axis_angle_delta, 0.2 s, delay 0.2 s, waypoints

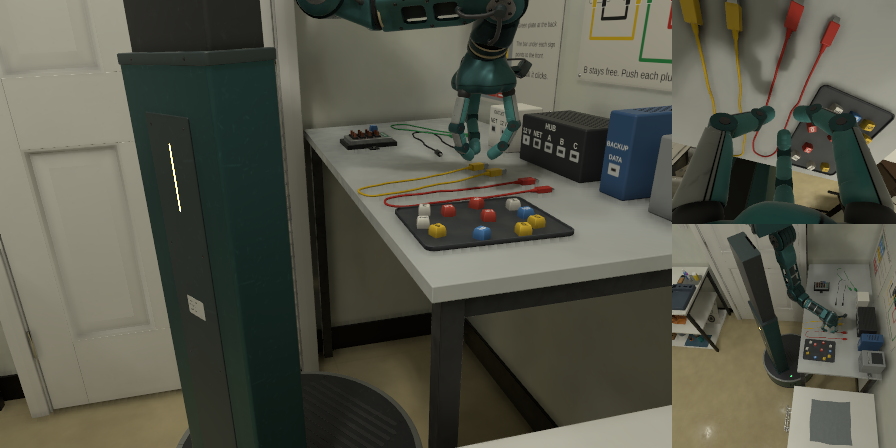R 230 -259 79, 1 1 -100, -71 -70 -1, 27, tips 0 -21 153, 19 11 153, -19 11 153. Base. Camera -521 -652 269, 67 65 -36, 68 -73 -4

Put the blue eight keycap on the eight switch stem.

position: -5.1 -9.1 -0.7; rotation: -0.13 0.19 -0.97 3.4; gripper: 2.6; thumb: 0.0 0.0 0.0; index: 0.0 -0.1 0.0; middle: 0.0 0.0 0.0
base: 0.0 0.0 0.0
